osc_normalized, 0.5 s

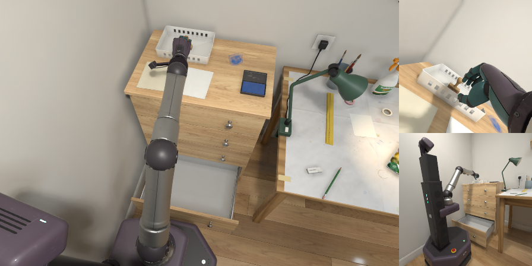R 843 98 849, 65 11 -75, 74 13 66, 31, tips 15 24 124, 21 70 125, 4 69 125, -12 70 122, -27 72 109. Camera -17 -181 1608, 51 11 -86, 21 -98 0

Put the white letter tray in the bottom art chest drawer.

[0.132, 0.000, -0.291, -0.003, 0.005, 0.014, 0.35, 0.000, 0.000, 0.000, 0.000, 0.000, 0.000, 0.000, 0.000, 0.000, 0.000, 0.000, 0.000, 0.000, 0.000, 0.000]
